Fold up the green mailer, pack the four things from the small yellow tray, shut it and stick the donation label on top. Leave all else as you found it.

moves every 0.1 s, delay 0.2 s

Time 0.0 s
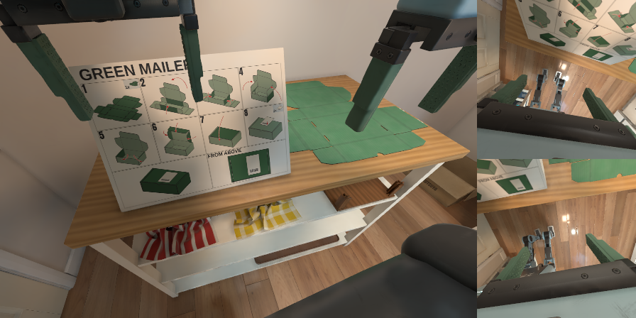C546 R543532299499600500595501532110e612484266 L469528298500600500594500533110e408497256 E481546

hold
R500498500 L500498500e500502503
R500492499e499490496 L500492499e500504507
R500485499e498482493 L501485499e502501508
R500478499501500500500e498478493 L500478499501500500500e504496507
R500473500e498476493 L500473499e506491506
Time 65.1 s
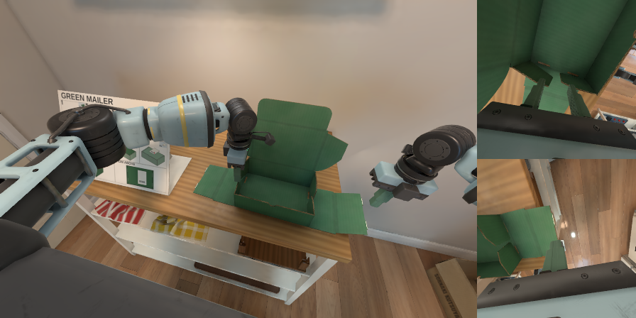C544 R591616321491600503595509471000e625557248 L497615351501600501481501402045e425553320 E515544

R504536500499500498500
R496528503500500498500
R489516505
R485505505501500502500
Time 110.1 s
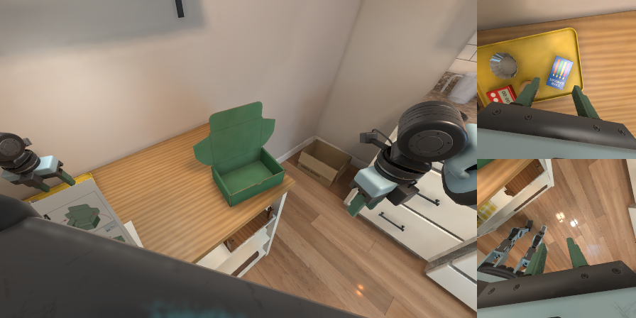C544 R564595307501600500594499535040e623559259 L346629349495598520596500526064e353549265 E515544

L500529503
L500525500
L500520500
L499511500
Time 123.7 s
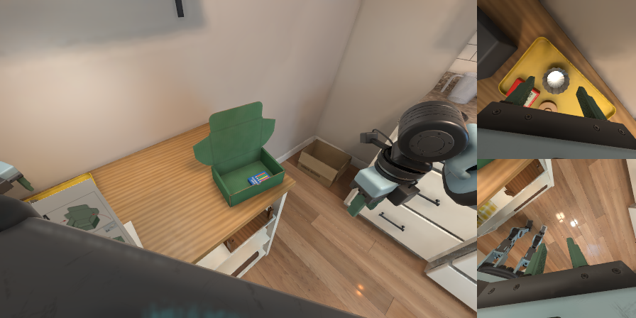C544 R564594307501600501594499535040e622559259 L312630337480598506529500596082e353549267 E515544

hold
L499500500
L499499500
hold
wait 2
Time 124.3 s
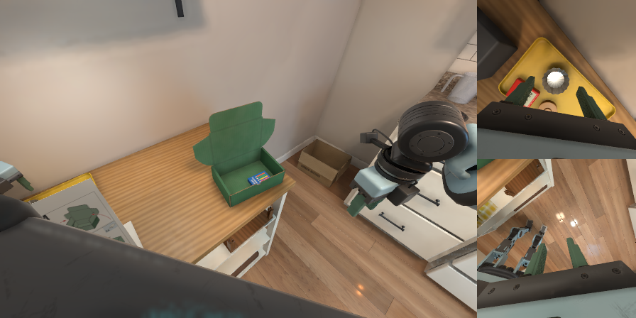C544 R564594307501600501594499535040e622559259 L312630337480598506529500596082e353549267 E515544

L501513500500500500497
L503526500
L502527500
L501522500
L500519500
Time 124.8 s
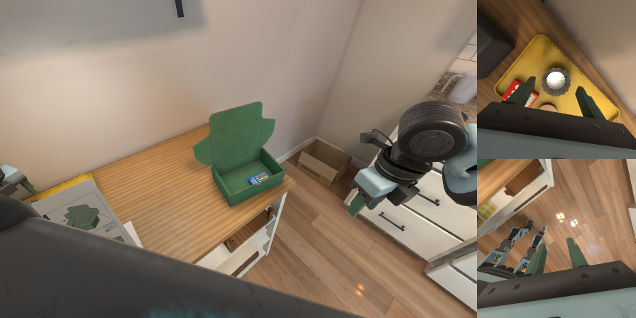C544 R564594307501600500594499535040e622559259 L313637337480598506529500596079e355551271 E515544

L500516500
L500509500
hold
hold
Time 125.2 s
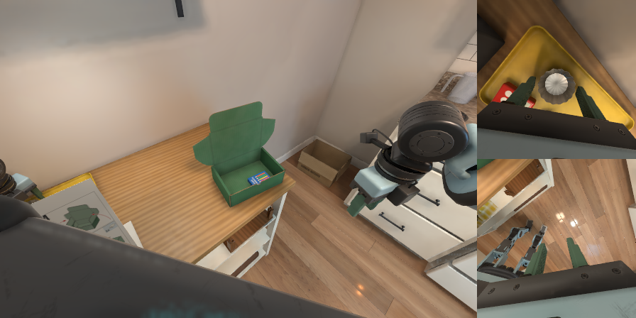C544 R564594307501600501594499535040e622559259 L313645337480598506529500596079e356552274 E515544

L500499500500500500493
hold
L500500500
L500500500500500500493
hold
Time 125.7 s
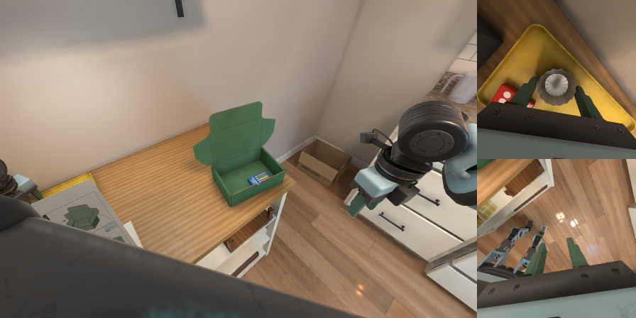C544 R564594307501600501594499535040e622559259 L313645337480598506529500596072e356552274 E515544

L500500500500500500493
hold
L500500500500500500493
hold
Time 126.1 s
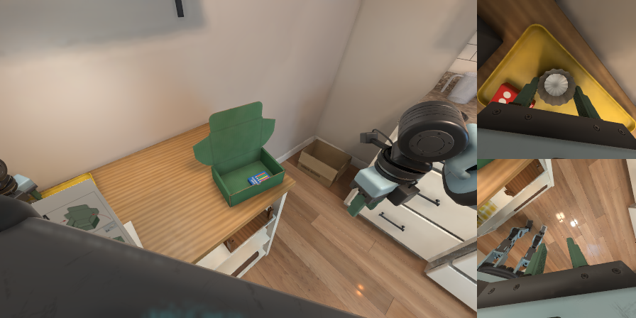C544 R564594307501600500594499535040e622559259 L313645337480598506529500596066e356552274 E515544

hold
L500498500
L500489500
L500478500
L501469499
L501468499
L500479500
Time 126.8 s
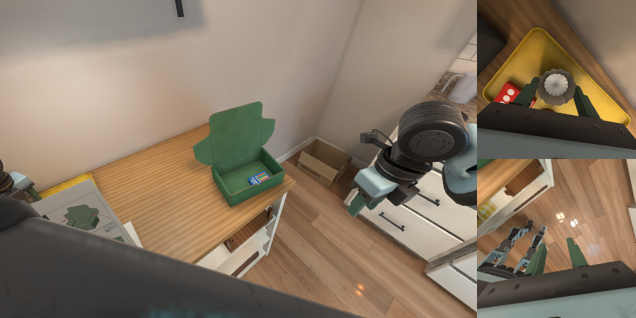C544 R564594307501600500594499535040e623559259 L313638337480598506529500596066e354550269 E515544

hold
hold
hold
hold
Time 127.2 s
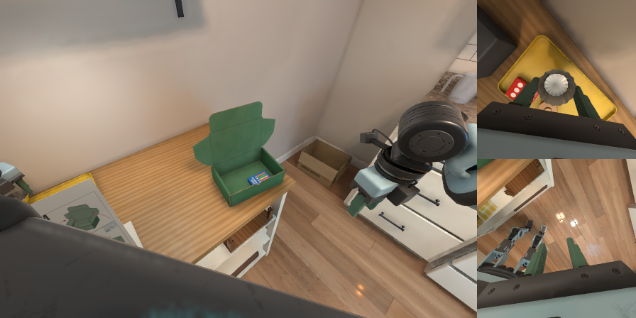C544 R564594307501600500594499535040e622559259 L313631337480598506529500596066e353549267 E515544

hold
hold
L501501500
hold
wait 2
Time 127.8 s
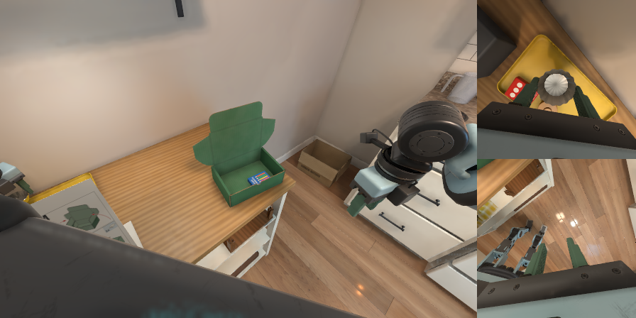C544 R564594307501600500594499535040e622559259 L313631337480598506529500596066e353549267 E515544

L519493509500501500500
L538485518500502499500
L546482522500502500500
L548483520499503500500
L549485517499503500500
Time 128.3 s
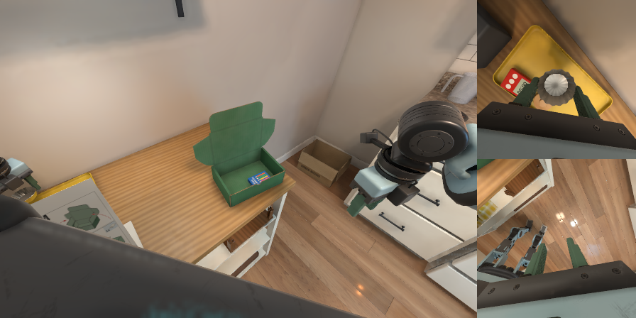C544 R564594307501600501594499535040e623559259 L324627342481598507530499595066e353548267 E515544

L549486514500503499500
L550487512500504499500
L551487509500504500500
L552488507500504500500
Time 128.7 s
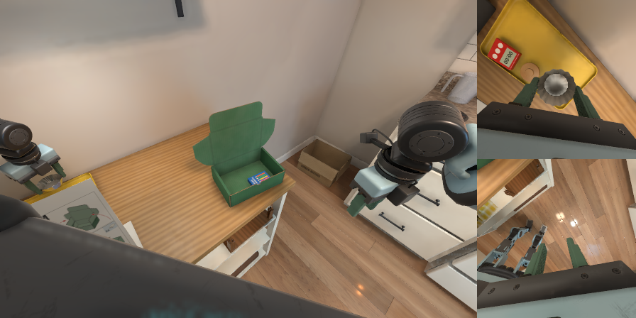C544 R564594307501600500594499535040e623559259 L346620349481598508535500594066e354548269 E515544

L552489505500504500500
L553491502500505499500
L553492500500505499500
L553492499499505500500
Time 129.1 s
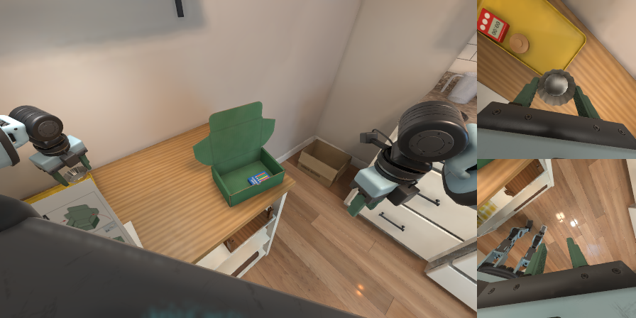C544 R564594307501600500594499535040e622559259 L369615351481598509541499591066e356548274 E515544

L553493498499505500500e509496520
L553495498500506500500
L553495497500506500500
L553498495499506500500
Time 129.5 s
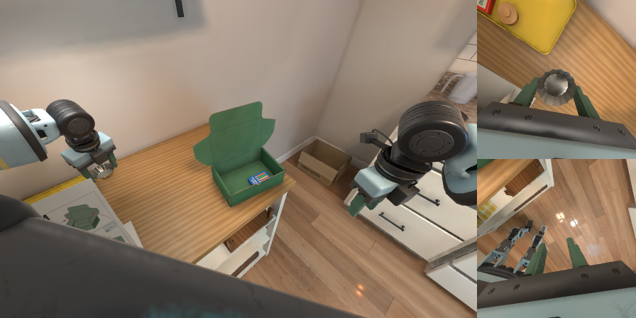C544 R564594307501600501594499535040e622559259 L392611351482598510548500588066e360547282 E515544

L553496496500507499500
L553497495500507499500e520496528
L553499495500507500500
L553500496500507500500
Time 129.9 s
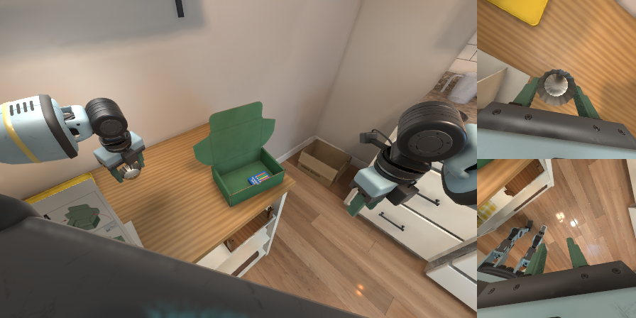C544 R564595307501600500594499535040e623559259 L416610349483598512557500582066e367546294 E515544

L554500497500508500500
L554501498500509500500e534498531
L553502499500509500500e536498530
L553503501500509499500e539500527
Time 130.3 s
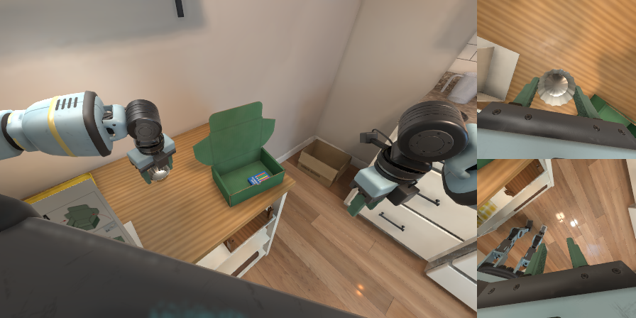C544 R564594307501600501594499535040e623559259 L440610347484598514566500575066e381546308 E515544

L553504502500509499500e541502525
L554504505500510499500e544502523
L553507507500511500500e546505521
L552506511501511500500e546504517
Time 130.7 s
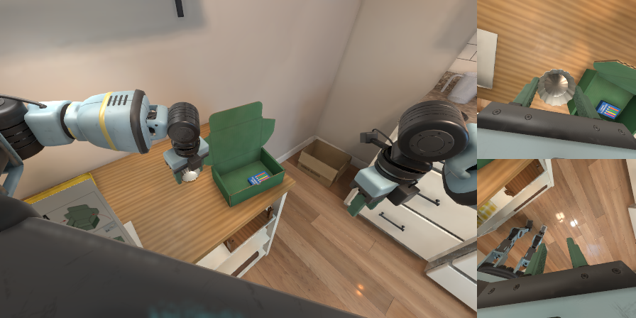C544 R564594307501600501594499535040e623559259 L463611347487598516576500565066e399546319 E515544

L551508514500511500500e546505513
L549509518500512500500e546506510
L548510522501513499500e546507507
L545511527501513499500e545508504
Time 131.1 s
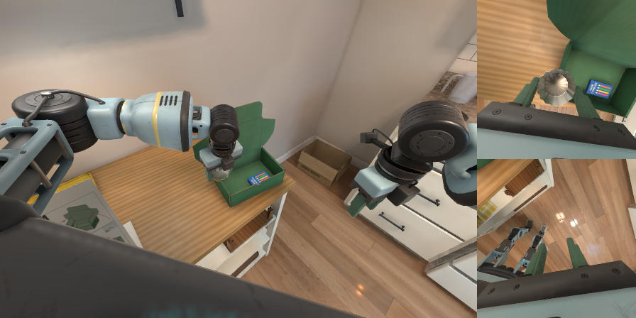C544 R564594307501600501594499535040e622559259 L486615352489598517586501552066e420548326 E515544

L542511531501512499500e546509501
L538510532500512500500e544509498
L532509529500511500500e540509496
L518505518501506499500e523505496
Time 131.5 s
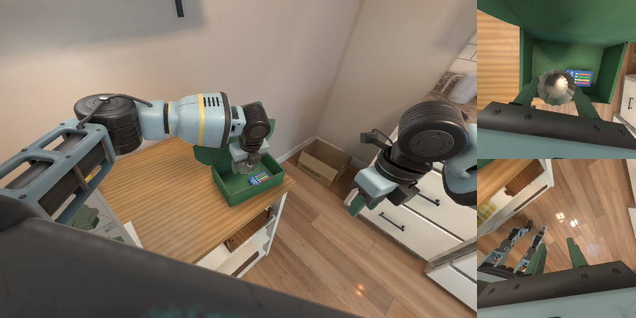C544 R564594307501600501594499535040e622559259 L506619363493598519594500535066e441552326 E515544

hold
hold
hold
hold
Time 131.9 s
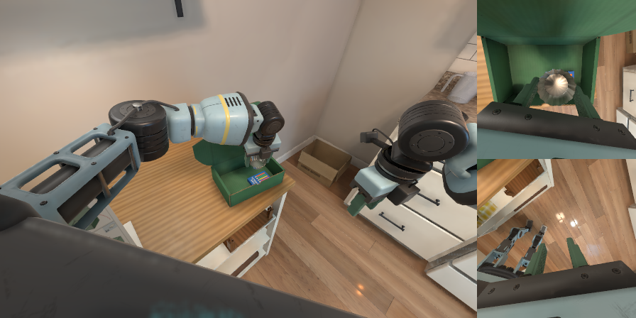C544 R564594307501600501594499535040e622559259 L513621370495598520596499527066e447554326 E515544

L500500501
L496502509500501500500
L488505525500502500500
L485516530
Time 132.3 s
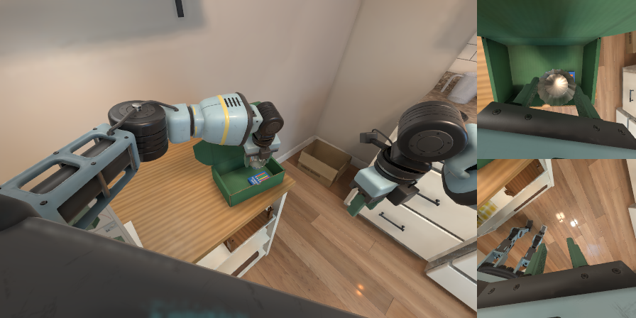C544 R564595307501600500594499535040e622559259 L513621370495598520596499527066e447554325 E515544

L489531522500501500500
L494539512
L498538504
L500532501501500500500
